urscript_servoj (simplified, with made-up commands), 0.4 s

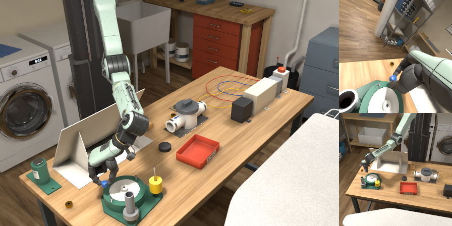R joints 14 37 51 -36 -98 104, 632 -267 970, 0 0 -100, -51 -86 0, 6, tips 20 39 148, 21 75 150, 8 54 76, -13 51 68. Torso joints 832. Base. Camera 1539 -531 1819, -73 43 -53, 51 86 -1
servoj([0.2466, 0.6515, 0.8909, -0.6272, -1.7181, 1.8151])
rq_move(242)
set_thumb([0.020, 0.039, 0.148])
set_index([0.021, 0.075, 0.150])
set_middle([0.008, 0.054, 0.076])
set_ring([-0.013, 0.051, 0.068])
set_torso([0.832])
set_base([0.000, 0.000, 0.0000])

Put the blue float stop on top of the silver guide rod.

servoj([0.1078, 0.5634, 1.1722, -0.6530, -1.7924, 1.5916])
rq_move(255)
set_thumb([0.022, 0.051, 0.145])
set_index([0.023, 0.064, 0.147])
set_base([0.000, 0.000, 0.0001])
